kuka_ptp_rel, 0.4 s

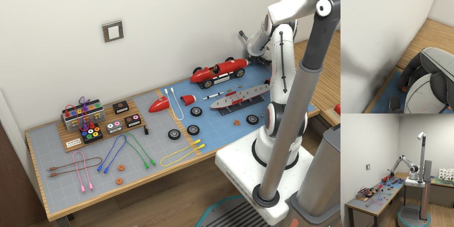R joints 34 55 88 93 -22 -27, 667 -467 5, 37 1 -93, 1 -100 0, 10, tips 25 44 155, 25 89 157, 9 62 105, -14 57 94, -30 55 84. Torso joints 579. Base. Camera -434 764 1269, 58 -36 -73, -54 -84 -1

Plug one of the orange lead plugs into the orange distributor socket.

PTP_REL {A1 1.03, A2 -1.70, A3 3.52, A4 -6.58, A5 0.50, A6 5.79}
GRIP(9.8)
